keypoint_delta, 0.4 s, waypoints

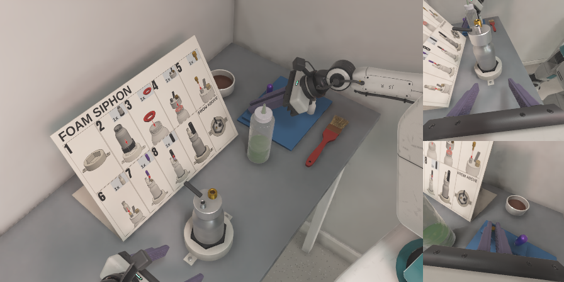R 114 865 820, -74 64 21, 27 0 96, 11. L -72 845 353, 47 69 55, 76 0 -65, 86. Base. Camera 909, -1 78 63, 100 1 0

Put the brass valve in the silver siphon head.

R487439501501502489491502469 L500500500
